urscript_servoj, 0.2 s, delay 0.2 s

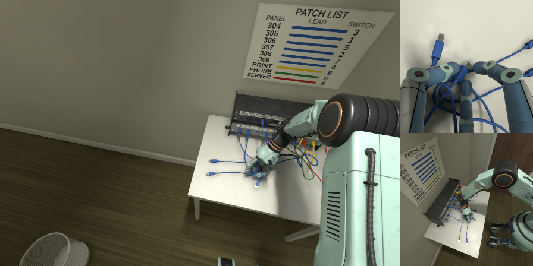R joints 2 51 88 -155 -59 102, 437 69 34, -37 37 -85, 56 82 11, 25, tips 0 -21 147, 17 10 147, -18 10 147. Torso joints 266. Base. Camera 47 226 758, 61 13 -79, 21 -98 0
servoj([0.0413, 0.8858, 1.5419, -2.7110, -1.0358, 1.7889])
rq_move(211)
set_thumb([0.000, -0.021, 0.147])
set_index([0.017, 0.010, 0.147])
set_middle([-0.018, 0.010, 0.147])
set_torso([0.266])
set_base([0.000, 0.000, 0.0000])

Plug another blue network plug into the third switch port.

servoj([0.0413, 0.9090, 1.5229, -2.7191, -1.0327, 1.7905])
set_thumb([0.000, -0.020, 0.147])
set_index([0.018, 0.010, 0.147])
